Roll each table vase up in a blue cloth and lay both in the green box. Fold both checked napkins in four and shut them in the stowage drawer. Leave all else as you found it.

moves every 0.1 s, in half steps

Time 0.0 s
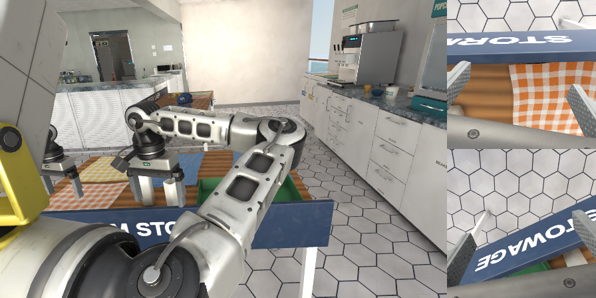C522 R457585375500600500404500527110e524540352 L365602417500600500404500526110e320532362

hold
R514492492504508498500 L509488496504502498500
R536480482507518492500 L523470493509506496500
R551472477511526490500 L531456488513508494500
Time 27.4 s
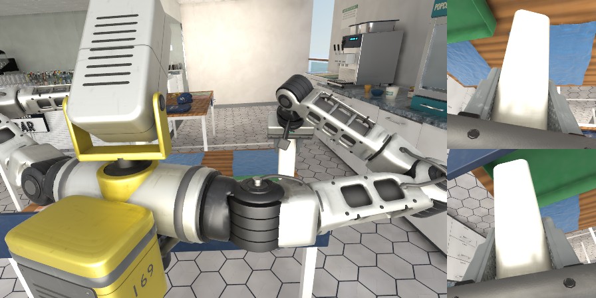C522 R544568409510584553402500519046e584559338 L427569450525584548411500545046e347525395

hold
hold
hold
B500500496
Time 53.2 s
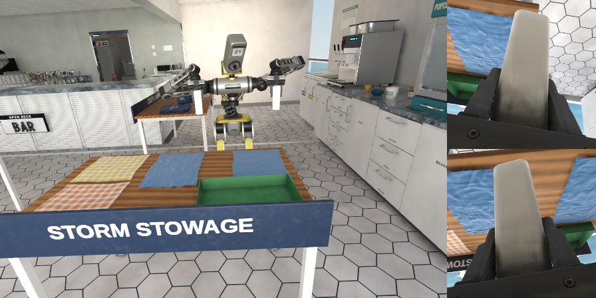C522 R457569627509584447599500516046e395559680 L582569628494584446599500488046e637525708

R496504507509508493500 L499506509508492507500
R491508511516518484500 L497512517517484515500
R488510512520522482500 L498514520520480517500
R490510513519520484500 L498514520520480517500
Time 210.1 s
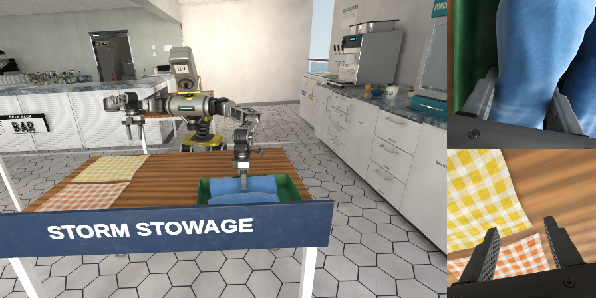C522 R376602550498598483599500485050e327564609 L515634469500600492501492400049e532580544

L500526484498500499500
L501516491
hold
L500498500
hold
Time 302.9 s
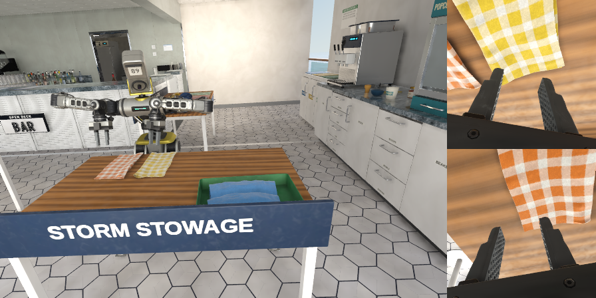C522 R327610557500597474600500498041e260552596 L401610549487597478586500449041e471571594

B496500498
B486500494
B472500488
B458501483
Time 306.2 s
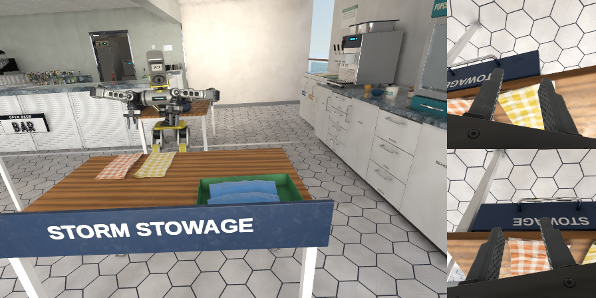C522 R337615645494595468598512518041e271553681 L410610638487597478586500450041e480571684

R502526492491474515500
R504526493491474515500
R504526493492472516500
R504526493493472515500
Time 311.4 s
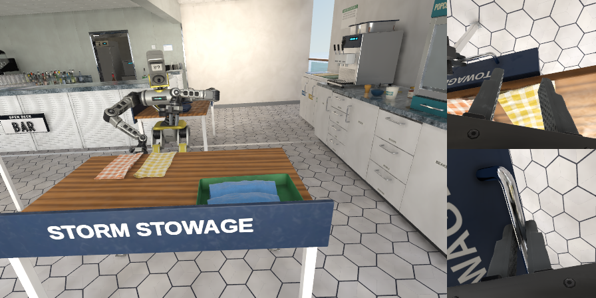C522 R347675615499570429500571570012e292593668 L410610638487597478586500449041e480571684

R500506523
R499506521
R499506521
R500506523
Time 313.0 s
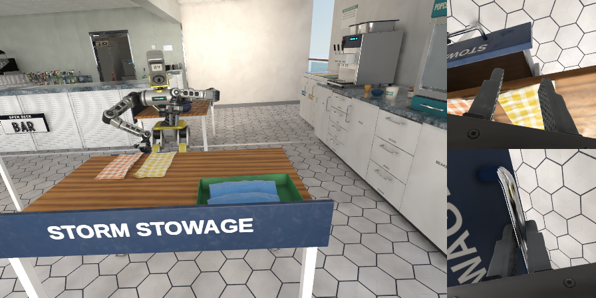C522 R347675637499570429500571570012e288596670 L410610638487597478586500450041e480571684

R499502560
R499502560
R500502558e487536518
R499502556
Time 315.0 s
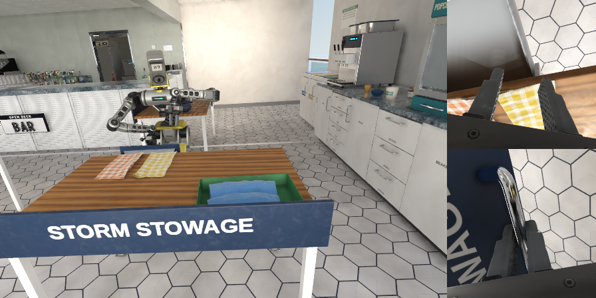C522 R347675673499570429500571570012e289613677 L410610638487597478586500449041e480571684

R497502501500500500516
hold
hold
R501498498
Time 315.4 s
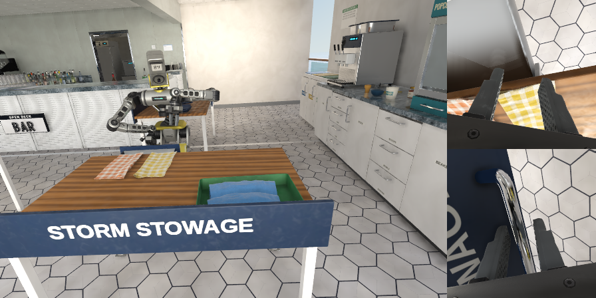C522 R347675673499570429500571570028e288613678 L410610638487597478586500449041e480571684

hold
hold
R502498501503500499500 L500500500500502500500
R502492508509500501503 L500504493500510500500
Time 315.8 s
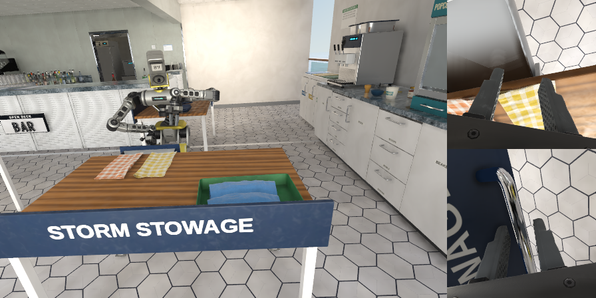C522 R347675673500572430501570572028e288613677 L410610638487597478585500448041e480571684

R501486514516500500500 L501506487500518500500
R500478519522500499500 L499508486500522500500
R502470520526500499500 L499508486500524500500
R501460522528500500500 L500508484500524500500
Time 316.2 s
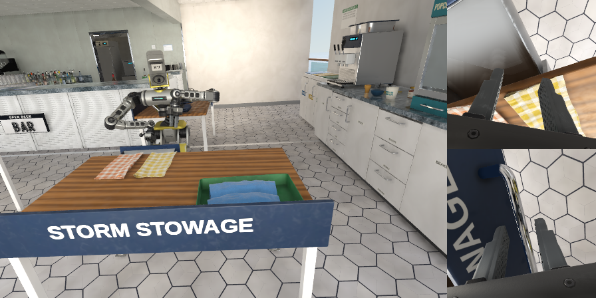C522 R348669677500583444501556583031e285609677 L410611635483597481575500434041e480572683

R500452519531500500503 L500508484500524500500
R502444501532502498500e477446488 L499506486500524500500
R504434481532502498500 L499506486500522500500
R505430475533502496500 L499508486500522500500
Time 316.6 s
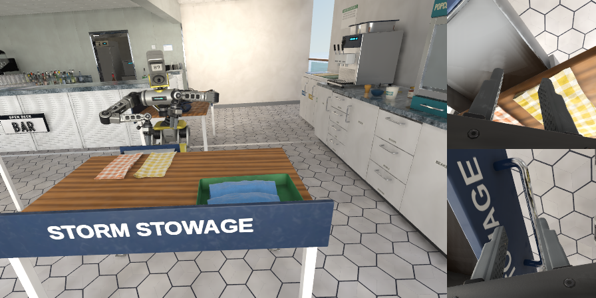C522 R348657677501593462502538593034e280598675 L410613632480597484564500423041e478573682

R508432475531502495504 L501508487500522500500
R515438463525500494500 L502508485499524502500
R523444451517500491500 L500508484499524502500
R523448446513500489500 L499508486500522500500
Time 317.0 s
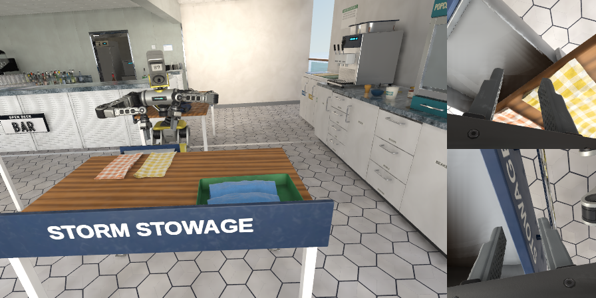C522 R351643669506598480504520598038e276587674 L410615629477596487549500413041e477575681

R523450446512498491500 L501508487501522498503
R526450445512498491500 L501508487500522500500
R528450442512498491504 L500508484500524500500
R530460434510500492500 L500506484498524499500
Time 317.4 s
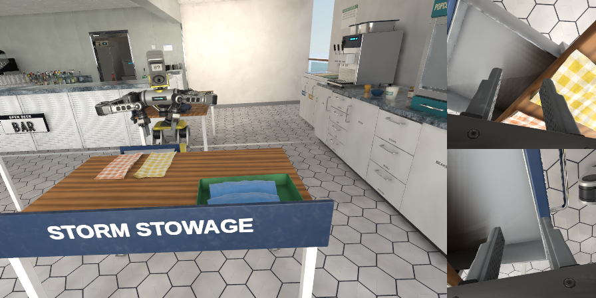C522 R358631654514599491504509600042e278582672 L410617625476597493530500405044e475576679

R534472427507500492500 L501506487498522499500
R537476422505500491500 L501508487500522500500
R537476422505500491500 L501508487500524500500
R536476421505500491500 L502508485500524500500e492496490
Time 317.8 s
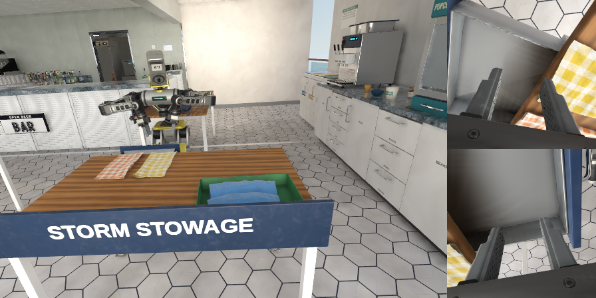C522 R366625637520598496504503600042e287581668 L411618622475597497513500401044e473577677

R536476421502500492503 L502508485500522500500
R538474420502500492500e560482482 L501508487500522500500
R535476426504500493500 L501506487500522500500
R521486454503500495500 L501504491
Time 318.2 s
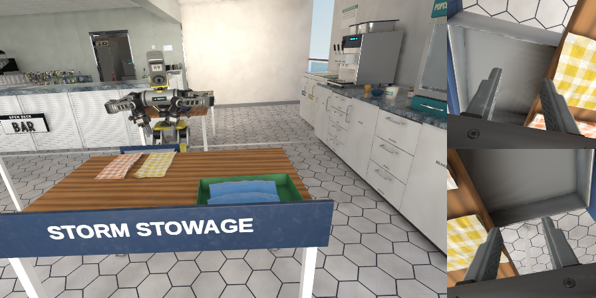C522 R373620621525597500503499600045e301578664 L411620619474597501496500400044e469577675

L499502497500504500500
hold
hold
hold
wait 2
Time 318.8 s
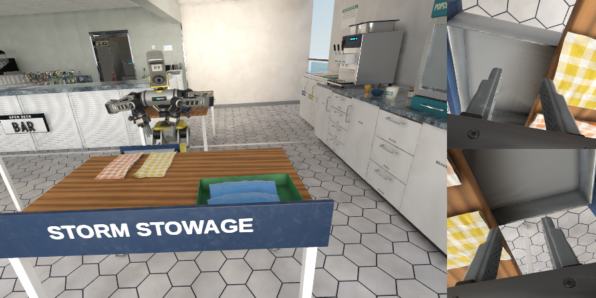C522 R373620620526597499504500600045e302578664 L411620619474597501496500400044e469577674

hold
hold
R499500497
hold
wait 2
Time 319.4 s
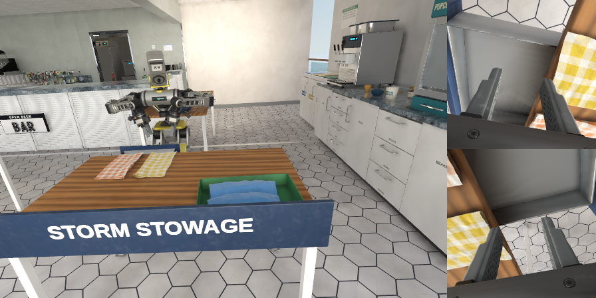C522 R373620620526597499504500600045e302578663 L411620619474597501496500400044e469577674

B504500500
B515500500
B530500500
B544500500
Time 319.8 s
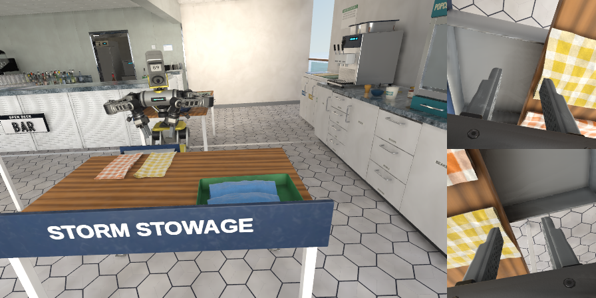C522 R373620611526597499504500600045e302578657 L411620610474597501496500400044e469577668

B553500499
B556500499
L500500500 B554500500
B548500500
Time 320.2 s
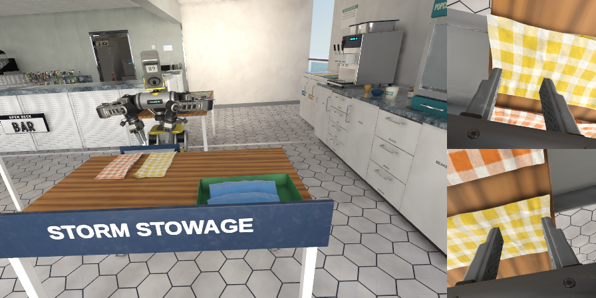C522 R373620589526597499504500600045e302578633 L410620588474597501496500400044e468577644

B537500500
B523500500
hold
hold
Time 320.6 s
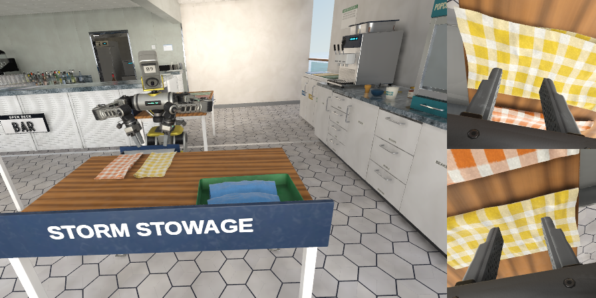C522 R372620578526597500504499600045e301578622 L410620577474597501496500400044e468577632

hold
hold
hold
hold
R501502498 L499502497
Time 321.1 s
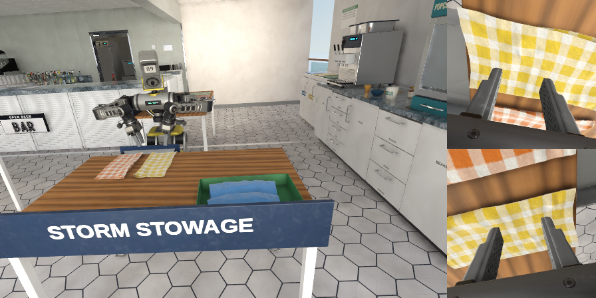C522 R372620579526597499504500600045e301578622 L410620578474597501496500400044e468577633

R509514485 L499514486
R517526471499500497500 L500528472499500497500
R522532464 L502534466500500496500
R521532461 L502532466500500496500
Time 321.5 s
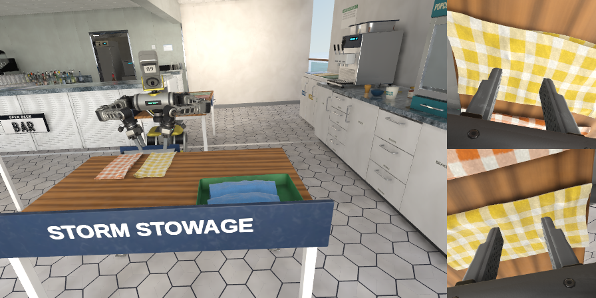C522 R375625573527596499504500600045e307580621 L410625572476597501496500400044e464579630

R523532462499500497500 L501532468
R522532464 L502532466498498496500
R523532462499500497500 L500532465
R521532466 L501532468499500497500
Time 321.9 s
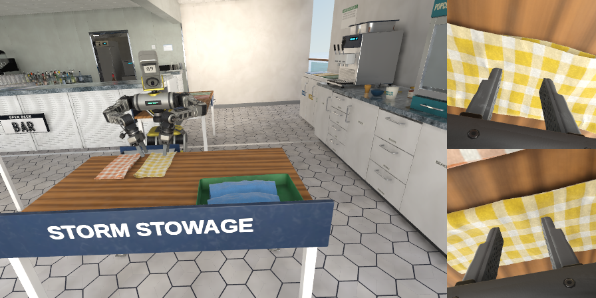C522 R380632565529596500503499600045e319582621 L410632565478598501496500400044e458582627

R514536476 L502536478
R507536485 L499538490
R501532494 L499532497
R499526497 L501526498
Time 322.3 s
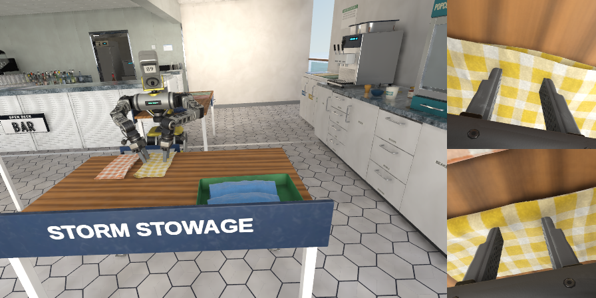C522 R382639561529596499503500600045e328585623 L410640562479598501496500400044e454585626

R500522500 L500520500
R500516500 L500516500
R500512500 L500512500
R500510500 L500510500
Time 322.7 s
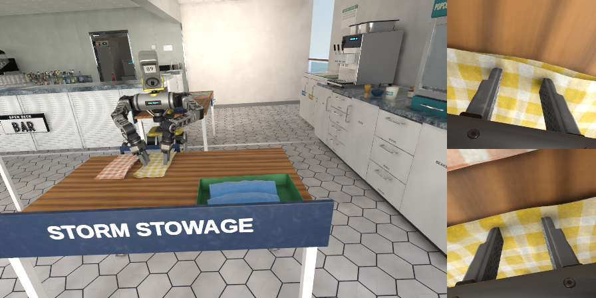C522 R382643561529596499503500600045e329587623 L410643562479598501496500400044e454587626

R500506500 L500506500
R500504500 L500506500
hold
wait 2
R500506500500500500495 L500506500500500500495
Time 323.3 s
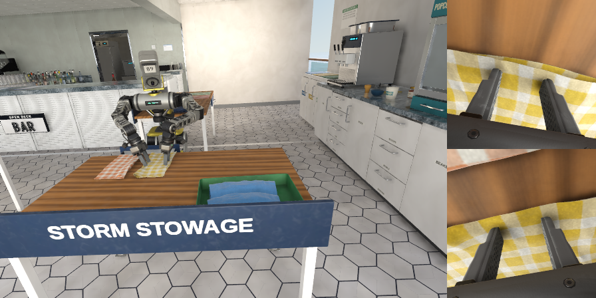C522 R382644561529596499503500600045e329587623 L410644562479598501496500400044e454587626

hold
R498504499500500500497
hold
R498506499500500500497 L500506500500500500494
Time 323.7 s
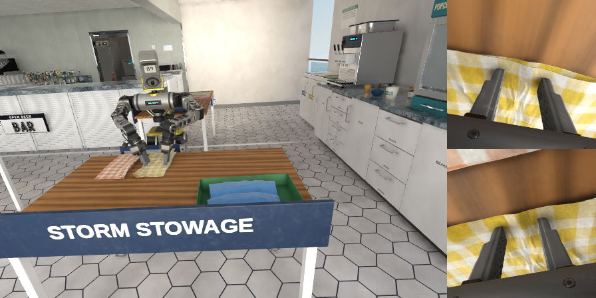C522 R382644561529596499503500600034e328587623 L410644562479598500496500400033e454587626

hold
R500506500502502501497
hold
R498506499500500500496 L500506500500500500494
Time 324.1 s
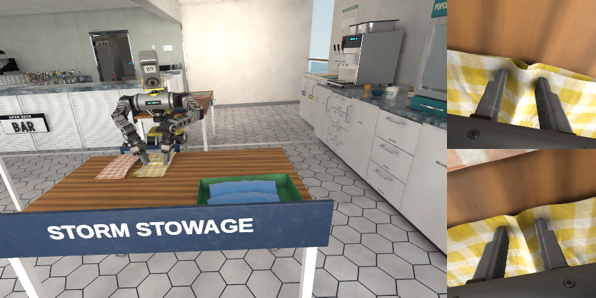C522 R382644561529596499504500600028e329587623 L410644562479598500496500400027e454587626

hold
R500506500500500500497
hold
hold
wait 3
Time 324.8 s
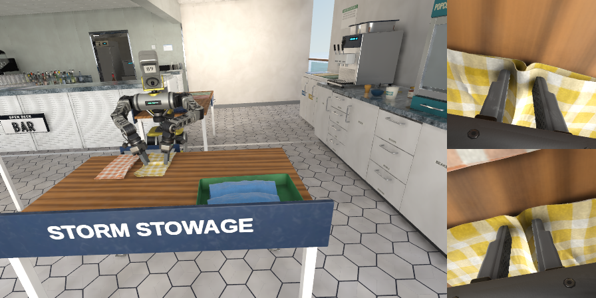C522 R382644561529596498504500600025e328587623 L410644562479598500496499400027e454587626

R498506499502500501503
hold
R500506500500500500497
hold
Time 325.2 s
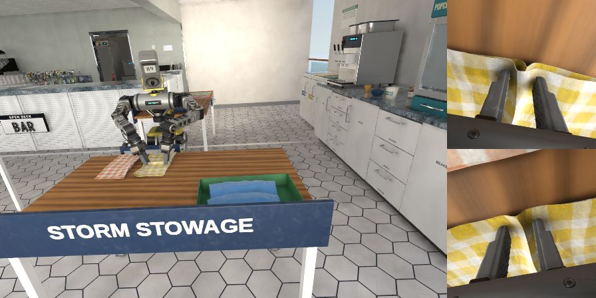C522 R382644561529596499504500600025e328587623 L410644562479598500496499400027e454587626

hold
hold
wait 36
R500506500502500501496 L500506500501500498494
hold
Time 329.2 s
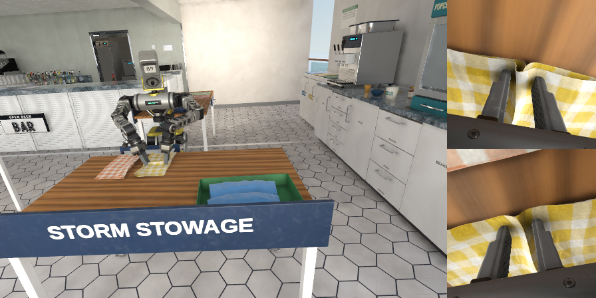C522 R382644561529596499504500600022e329587623 L410644562479598500496500400021e454587626

R500506500500500500500
hold
hold
hold
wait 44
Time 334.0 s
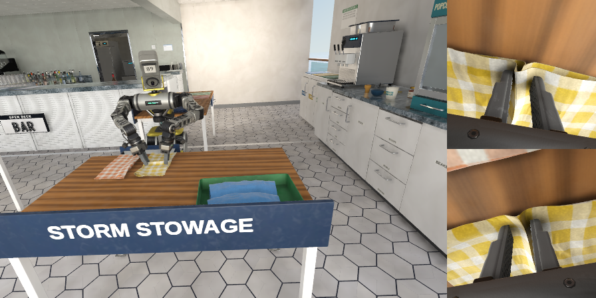C522 R382644561529596499504500600022e328587623 L410644562480598500496500400021e454587626

R500506500502500501494 L500506500502500501494
hold
R500506500500500500497 L500506500500500500500
L500506500500500500497
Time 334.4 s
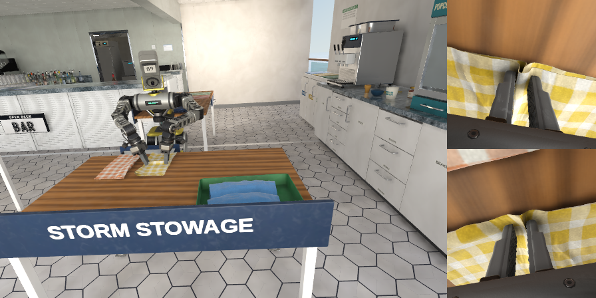C522 R382644561529596499504500600014e329587623 L410644562479598501496500400016e454587626

hold
hold
R499506502502500501496 L500506500500500500497
L500506500500500500497
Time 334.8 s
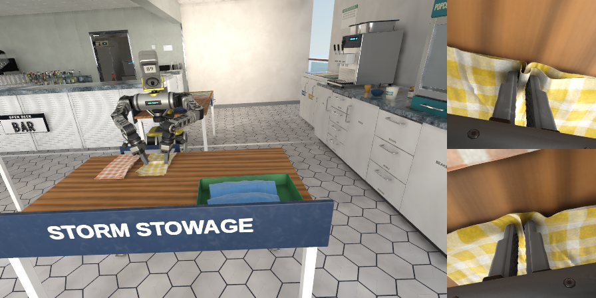C522 R382644561529596499504500600010e328587623 L410644562479598500496500400011e454587626

L502506501500500500497
hold
hold
hold
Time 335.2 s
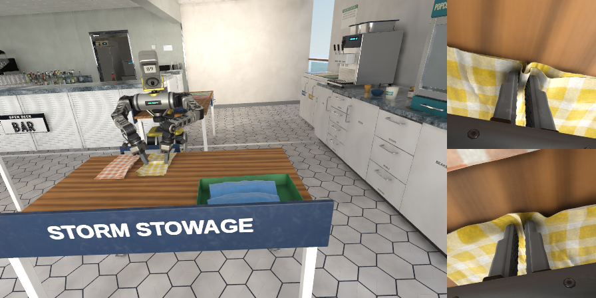C522 R382644561529596499504500600010e328587623 L410644562479598500496499400010e454587626

R500506500500500500497 L500506500503500499496
R500506500500500500497
L500506500500500500500
R498506499502500501497
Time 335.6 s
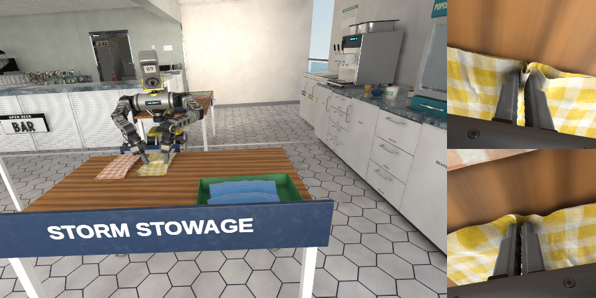C522 R383644561529596498504501600004e328587623 L410644562479598501496500400009e454587626

L502506501500500500497
hold
L503506499501500498497
hold
